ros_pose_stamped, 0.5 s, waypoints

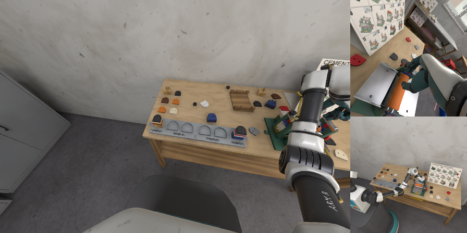R 533 -558 159, -1 -1 -100, 2 -100 1, 32, tips 15 21 124, 22 65 124, 5 70 125, -10 40 66, -22 39 59. Base. Camera 106 11 578, 59 13 -80, 19 -98 -2
pose: {position: {x: 0.5334, y: -0.5583, z: 0.1592}, orientation: {x: 1.000, y: 0.012, z: -0.004, w: 0.003}}
gripper: {position: 0.0321}
thumb: {thumb_x: 0.0153, thumb_y: 0.0208, thumb_z: 0.1244}
index: {index_x: 0.0217, index_y: 0.0652, index_z: 0.1242}
middle: {middle_x: 0.0053, middle_y: 0.0705, middle_z: 0.1248}
ring: {ring_x: -0.0101, ring_y: 0.0403, ring_z: 0.0663}
little: {little_x: -0.0216, little_y: 0.0393, little_z: 0.0593}
base: {forward: 0.0000, left: 0.0000, turn_left: 0.000}

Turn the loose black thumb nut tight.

pose: {position: {x: 0.5579, y: -0.5786, z: 0.1561}, orientation: {x: 1.000, y: 0.016, z: -0.002, w: 0.002}}
gripper: {position: 0.0377}
thumb: {thumb_x: 0.0154, thumb_y: 0.0209, thumb_z: 0.1244}
index: {index_x: 0.0237, index_y: 0.0712, index_z: 0.1256}
middle: {middle_x: 0.0076, middle_y: 0.0764, middle_z: 0.1262}
ring: {ring_x: -0.0102, ring_y: 0.0405, ring_z: 0.0663}
little: {little_x: -0.0212, little_y: 0.0391, little_z: 0.0595}
base: {forward: 0.0002, left: 0.0001, turn_left: 0.001}
